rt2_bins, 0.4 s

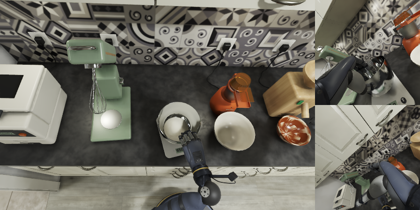R 332 -43 598, 29 93 -23, 93 -33 -15, 96, tips 15 -12 123, 21 106 124, 4 106 125, -13 107 122, -28 104 102. L 459 102 161, 58 13 -80, -78 -17 -60, 39, tips 15 -19 124, 21 -74 125, 4 -73 125, -12 -75 122, -28 -76 109. Camera 258 268 895, 45 -4 -89, 0 -100 4

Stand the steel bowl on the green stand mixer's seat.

0 128 128 128 128 128 128 0 128 128 128 128 128 128 128 128 128 128 128 128 128 128 128 137 130 97 129 130 128 177 128 125 128 128 132 128 128 133 128 128 134 128 128 134 128
